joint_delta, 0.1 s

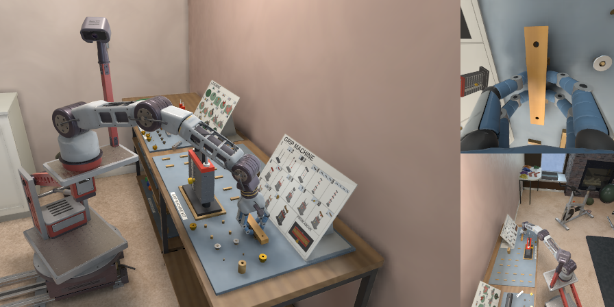R joints -18 70 44 10 59 126, 1028 284 34, 7 18 -98, -38 -90 -19, 22, tips 18 -18 146, 18 20 146, -18 19 146, -18 -19 145. Torso joints 418. Base. Camera 1613 -484 798, -61 65 -44, 72 70 4

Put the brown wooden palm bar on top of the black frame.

R500498501500501500485t500525488i500464481m500463480r500535481 B500500500
